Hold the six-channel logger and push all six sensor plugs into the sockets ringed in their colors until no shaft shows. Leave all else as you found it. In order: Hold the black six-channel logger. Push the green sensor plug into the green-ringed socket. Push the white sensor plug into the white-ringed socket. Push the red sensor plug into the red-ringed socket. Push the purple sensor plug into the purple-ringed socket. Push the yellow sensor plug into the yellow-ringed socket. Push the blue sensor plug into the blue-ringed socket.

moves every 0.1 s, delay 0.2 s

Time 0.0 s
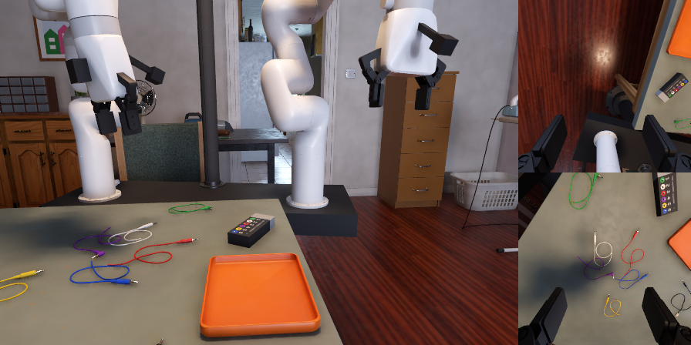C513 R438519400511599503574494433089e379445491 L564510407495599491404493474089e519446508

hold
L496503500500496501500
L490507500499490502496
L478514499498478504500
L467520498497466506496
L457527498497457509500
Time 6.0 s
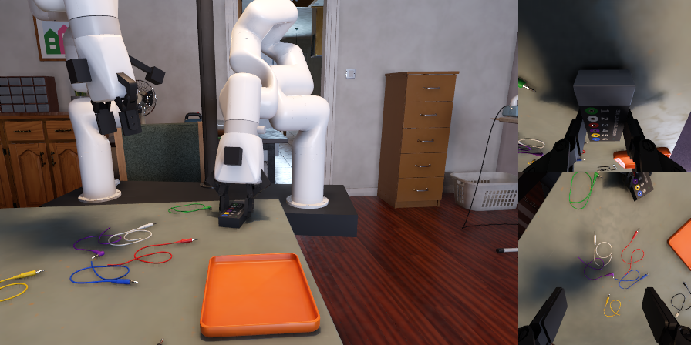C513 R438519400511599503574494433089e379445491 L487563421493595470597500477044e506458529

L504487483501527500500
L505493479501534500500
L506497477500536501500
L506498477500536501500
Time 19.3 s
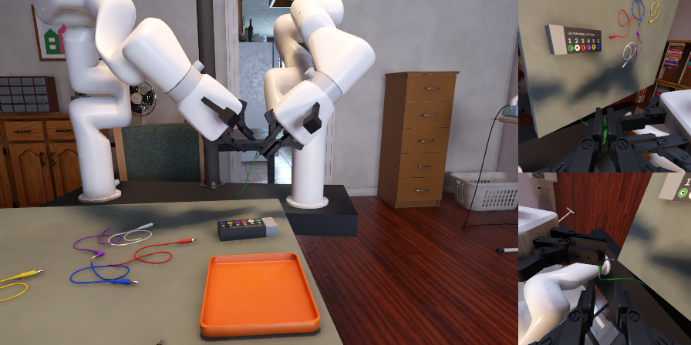C513 R491528431563569535440572467027e386449484 L503532425431571487431430482006e527455534

R485533460463472482516 L494517471507503467500
R484534459462472483500e502513476 L495523465508503463500
R484534460461473485515 L495527464507503465500
R485532462462475486500 L495530466506503469500
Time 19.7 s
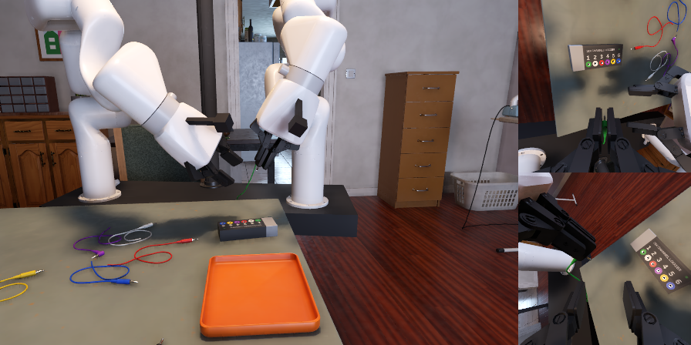C513 R484542415569567528480554419051e386452475 L502537416461592497410461479006e526449523

R487529468466478489507 L496528474504502476500
R490521475475484492500 L497520485
R495512486485491496500 L500510495
R498504494493496498500 L501504500
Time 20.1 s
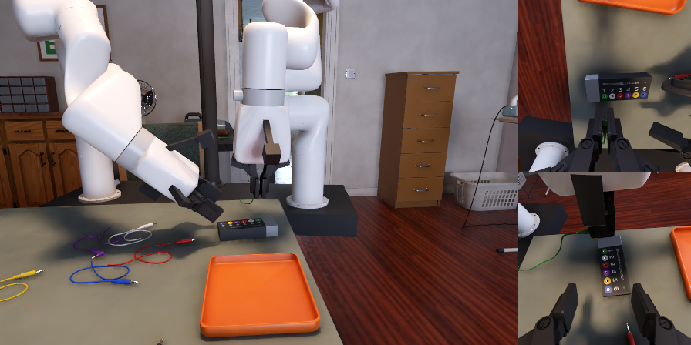C513 R479555401574565519517510402066e386459465 L500548404497600506402499481006e525443496

R499501498
hold
L500500500
hold
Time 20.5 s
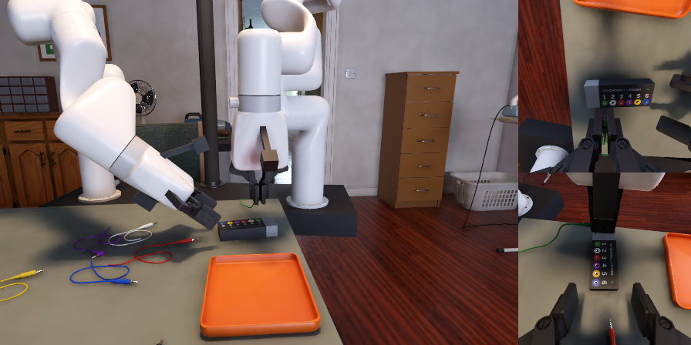C513 R478557398575564518523500403066e385461462 L500550403498600506402500481006e526443493

hold
R502503500 L500504500
R504507501500500500495 L501508500
R506513502 L501512501
R507514502500500500494 L500512500
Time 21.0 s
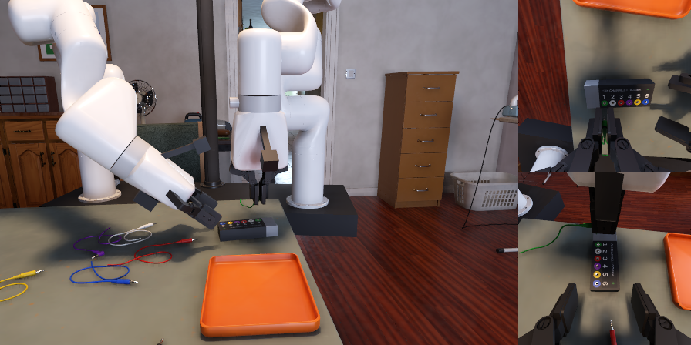C513 R478557398575564517523500403066e386461462 L500550403498600505402500481006e526443493

R506512501 L500511500
R504509500 L500508500
L500503499
L500502500
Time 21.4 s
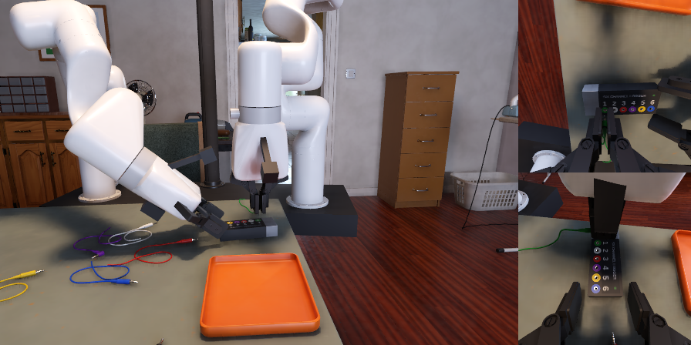C513 R481562399574564518523500403058e387463460 L500555404499600506402500481006e527443490

hold
R500500500500500500460
R500500500500500500460
R500500500500500500460
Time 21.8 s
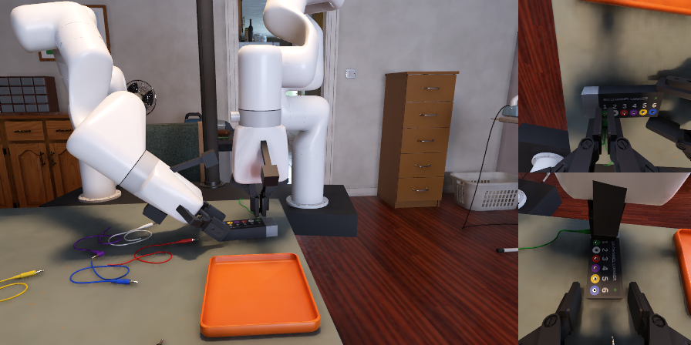C513 R481563399574564518523500403058e388464459 L500556403498600506402500481006e527443489

R500500500500500500460
R500500500500500500490
R500500500500500500490
R500500500500500500490
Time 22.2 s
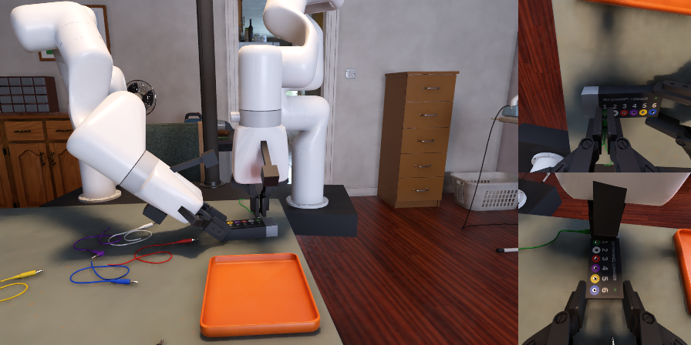C513 R481563399575564518523500403044e388464459 L500556403498600506402500481006e527443489

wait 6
L500501499
L499503499
L500505499
L500506500
L500506501
L500506502
